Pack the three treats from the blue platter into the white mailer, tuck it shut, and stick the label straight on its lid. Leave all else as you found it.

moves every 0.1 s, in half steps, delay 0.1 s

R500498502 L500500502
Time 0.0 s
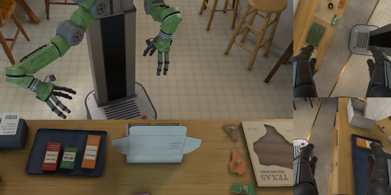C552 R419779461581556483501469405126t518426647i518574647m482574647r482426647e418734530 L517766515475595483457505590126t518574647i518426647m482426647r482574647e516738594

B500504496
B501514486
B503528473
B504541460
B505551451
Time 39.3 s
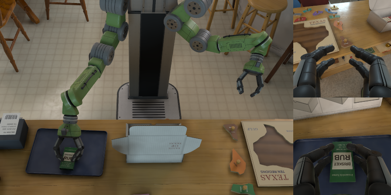C552 R424797403494564423400500507035t518472646i518523645m482534647r482466647e453760523 L624773477473556422405500532036t518526647i518474647m482474647r482526647e578767560

R499498502m500494500
R499494502498498499500m500493500r500507500
R500480502498490500500r500508499
R503464505498480500500m500492499r500509499
R512452514500472500500m500491499r500509498
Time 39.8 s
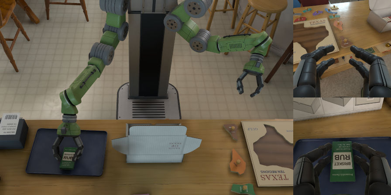C552 R424795403498563422400499502045t518469647i518530647m482534647r482466647e453761524 L624773477473556422405500532036t518526647i518474647m482474647r482526647e578767560

R520452524500466500500r500510498
R531454534500462500500m500490498
R539458542500460498500m500489498r500511498
R542460546500460498500m500488498
R544460545500460500500r500512498
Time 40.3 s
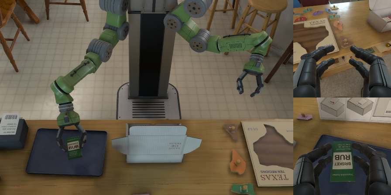C552 R432784411522563425404500471045t518470647i518530647m482534647r482467647e451757526 L624773477473556422405500532036t518526647i518474647m482474647r482526647e578767560

R547462542502460500500m500487497r500512497
R552464537502460500500m500486497r500513497
R564474528502460500500
R578482516500460498500m500485497r500514497
R592490507500458498500m500485496
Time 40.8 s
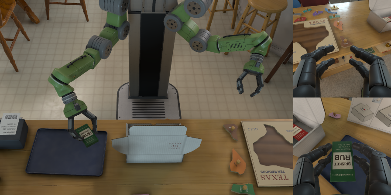C552 R447776420546563437420499440045t518470647i518530647m482534647r482467647e450753527 L624773477474556422405500532036t518526647i518474647m482474647r482526647e578767560

R597494503502458500500m500484496r500515497
R599496501502460500500
R597496501500462498500m500484496r500516497
R599496501500462498500m500483496r500517496
R599496501500460500500
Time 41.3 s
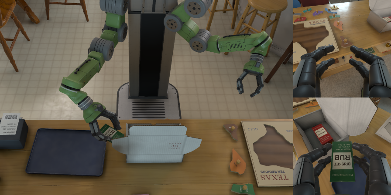C552 R473775421565563458446499416045t518470647i518530647m482533647r482466647e454750521 L624773477474556422405500532036t518526647i518474647m482474647r482526647e578767560

R599496501500460500500m500482496r500518496
R595496500500462500500
R597496499500462500500r500519496e527486448 Le500498500
R597496501500462500500m500481495r500519495e530490445 Le500496500
R593496500500464500500r500520495e533482449
